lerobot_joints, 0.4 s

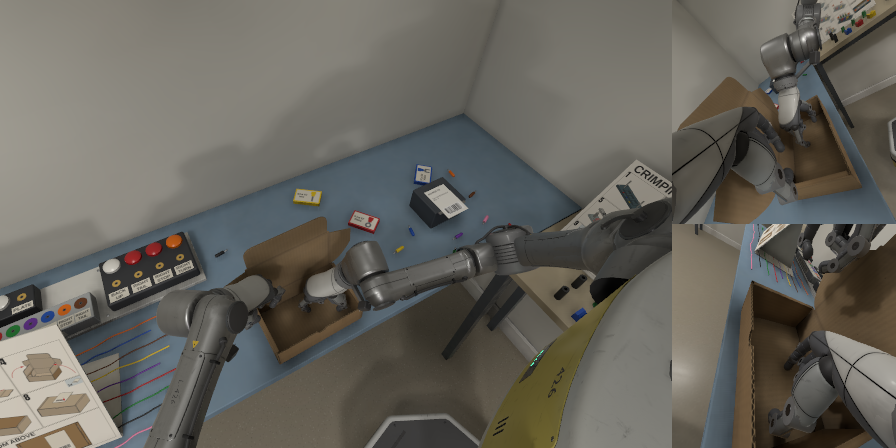R joints 22 27 -55 106 20 -64 25, 524 -45 19, -5 -4 -100, 76 65 -7, 42, tips 12 10 131, 16 90 133, 7 47 80, -11 44 71. L joints 41 44 -49 108 82 -59 -38, 571 90 146, 6 -11 -99, 1 99 -11, 15, tips 16 -28 122, 18 -73 123, 7 -47 77, -11 -44 70. Torso joints 893. Base. Camera 224 261 927, 40 -46 -79, -74 -67 2
{"right_j1.pos": 22.5, "right_j2.pos": 26.8, "right_j3.pos": -55.5, "right_j4.pos": 106.4, "right_j5.pos": 19.7, "right_j6.pos": -64.4, "right_j7.pos": 25.5, "right_grip.pos": 41, "right_thumb_x.pos": 12.3, "right_thumb_y.pos": 10.3, "right_thumb_z.pos": 130.7, "right_index_x.pos": 16.3, "right_index_y.pos": 90.5, "right_index_z.pos": 132.8, "right_middle_x.pos": 6.7, "right_middle_y.pos": 47.3, "right_middle_z.pos": 79.8, "right_ring_x.pos": -10.6, "right_ring_y.pos": 43.6, "right_ring_z.pos": 71.0, "left_j1.pos": 40.7, "left_j2.pos": 44.4, "left_j3.pos": -49.2, "left_j4.pos": 107.8, "left_j5.pos": 81.8, "left_j6.pos": -58.7, "left_j7.pos": -37.6, "left_grip.pos": 15, "left_thumb_x.pos": 16.1, "left_thumb_y.pos": -28.3, "left_thumb_z.pos": 121.7, "left_index_x.pos": 17.5, "left_index_y.pos": -72.8, "left_index_z.pos": 123.4, "left_middle_x.pos": 6.7, "left_middle_y.pos": -46.9, "left_middle_z.pos": 76.8, "left_ring_x.pos": -10.9, "left_ring_y.pos": -44.0, "left_ring_z.pos": 69.6, "t1.pos": 893.3, "forward.pos": 0.0, "left.pos": 0.0, "turn_left.pos": 0.0}

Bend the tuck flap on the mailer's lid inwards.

{"right_j1.pos": 23.0, "right_j2.pos": 26.5, "right_j3.pos": -56.1, "right_j4.pos": 105.1, "right_j5.pos": 20.9, "right_j6.pos": -65.4, "right_j7.pos": 25.1, "right_grip.pos": 41, "right_thumb_x.pos": 12.4, "right_thumb_y.pos": 10.6, "right_thumb_z.pos": 131.0, "right_index_x.pos": 17.3, "right_index_y.pos": 89.5, "right_index_z.pos": 133.8, "right_middle_x.pos": 6.7, "right_middle_y.pos": 47.7, "right_middle_z.pos": 79.5, "right_ring_x.pos": -10.6, "right_ring_y.pos": 43.6, "right_ring_z.pos": 71.1, "left_j1.pos": 34.7, "left_j2.pos": 44.6, "left_j3.pos": -43.5, "left_j4.pos": 116.2, "left_j5.pos": 66.5, "left_j6.pos": -50.9, "left_j7.pos": -8.8, "left_grip.pos": 15, "left_thumb_x.pos": 16.0, "left_thumb_y.pos": -28.9, "left_thumb_z.pos": 121.5, "left_index_x.pos": 17.4, "left_index_y.pos": -72.3, "left_index_z.pos": 123.2, "left_middle_x.pos": 6.6, "left_middle_y.pos": -46.8, "left_middle_z.pos": 79.8, "left_ring_x.pos": -10.9, "left_ring_y.pos": -43.8, "left_ring_z.pos": 70.8, "t1.pos": 892.3, "forward.pos": 0.2, "left.pos": 0.0, "turn_left.pos": 0.0}
